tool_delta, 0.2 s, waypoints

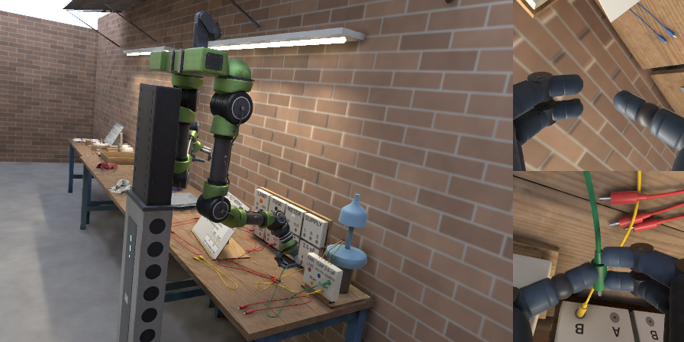R 238 726 1612, 13 97 22, -84 -1 55, 2, tips 0 -9 126, 12 10 130, -12 11 131. L -233 388 2170, 64 66 39, -77 55 33, 24, tips 0 21 130, 12 -20 131, -12 -20 131. Base. Camera 808, 2 19 98, 99 -13 0

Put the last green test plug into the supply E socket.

R466504437513500509498t500518486i500482488m500482488 L500500500500500500501t500500500i500500500m500500500 B500500500
